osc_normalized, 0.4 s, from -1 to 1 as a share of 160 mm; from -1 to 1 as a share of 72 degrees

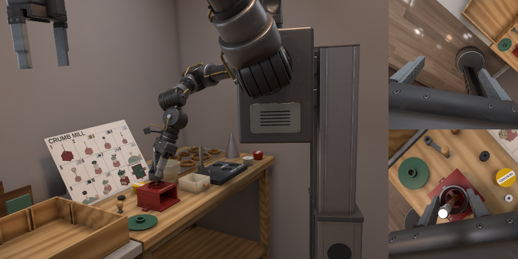R 476 -190 128, 37 25 -89, 60 -80 2, 55. L 462 429 546, 0 0 -100, 0 -100 0, 110. Base. Camera 57 1052 539, 20 -96 -20, -98 -19 -6

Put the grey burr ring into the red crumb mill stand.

[-0.001, -0.002, -0.112, -0.037, -0.073, 0.004, 0.18, 0.000, 0.000, 0.000, 0.000, 0.000, 0.000, -1.00, 0.000, 0.000, 0.000]
